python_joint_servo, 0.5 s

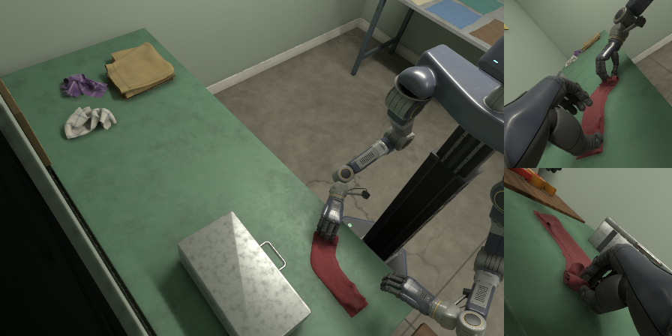R joints -3 -24 1 100 71 -36 -82, 384 -70 817, 39 32 -86, 67 54 50, 3, tips 16 41 121, 21 58 124, 4 60 124, -12 57 122, -28 59 109. L joints 86 24 -69 92 86 -98 -83, 375 202 912, 8 -43 -90, -17 88 -44, 45, tips 15 -17 124, 21 -77 125, 4 -77 125, -13 -77 121, -28 -79 109. Torso joints 637. Base. Camera 1059 201 2041, -39 -45 -80, -83 55 10
right.servo_j([-0.046, -0.421, 0.021, 1.750, 1.239, -0.635, -1.439])
right.gripper.move(0.003)
right.move_thumb(0.016, 0.041, 0.121)
right.move_index(0.021, 0.058, 0.124)
right.move_middle(0.004, 0.060, 0.124)
right.move_ring(-0.012, 0.057, 0.122)
right.move_little(-0.028, 0.059, 0.109)
left.servo_j([1.505, 0.410, -1.197, 1.599, 1.504, -1.718, -1.447])
left.gripper.move(0.045)
left.move_thumb(0.015, -0.017, 0.124)
left.move_index(0.021, -0.077, 0.125)
left.move_middle(0.004, -0.077, 0.125)
left.move_ring(-0.013, -0.077, 0.121)
left.move_little(-0.028, -0.079, 0.109)
torso.move(0.637)
base.move(0.000, 0.000, 0.000)

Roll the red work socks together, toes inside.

right.servo_j([-0.036, -0.302, -0.068, 1.894, 0.618, -0.871, -0.846])
right.gripper.move(0.000)
right.move_thumb(0.016, 0.047, 0.120)
right.move_index(0.020, 0.055, 0.123)
right.move_middle(0.004, 0.058, 0.124)
right.move_ring(-0.012, 0.056, 0.122)
right.move_little(-0.028, 0.057, 0.109)
left.move_thumb(0.015, -0.016, 0.124)
left.move_little(-0.028, -0.080, 0.109)
